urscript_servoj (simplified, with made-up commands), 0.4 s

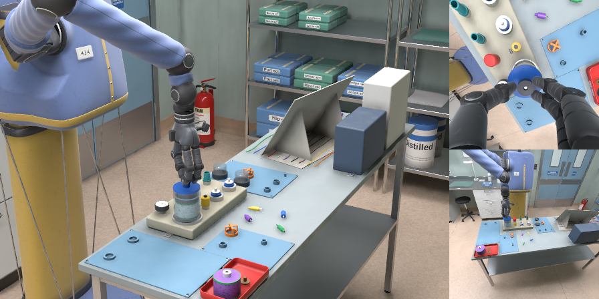R joints 122 35 -136 120 -55 10 -163, 664 -215 148, 0 0 -100, 87 -50 0, 28, tips 0 -26 177, 15 25 179, -15 25 178. Torso joints 794. Base. Camera 1766 -1875 1052, -46 80 -38, 87 50 0
servoj([2.1285, 0.6031, -2.3668, 2.0891, -0.9679, 0.1798, -2.8366])
rq_move(207)
set_thumb([0.000, -0.026, 0.177])
set_index([0.015, 0.025, 0.179])
set_middle([-0.015, 0.025, 0.178])
set_torso([0.794])
set_base([0.000, 0.000, 0.0000])

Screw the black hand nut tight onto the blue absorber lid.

servoj([2.0817, 0.6379, -2.2921, 2.0822, -1.0355, 0.1672, -2.7972])
rq_move(231)
set_thumb([0.000, -0.014, 0.173])
set_index([0.015, 0.015, 0.176])
set_middle([-0.015, 0.015, 0.176])
set_base([0.000, 0.000, 0.0003])
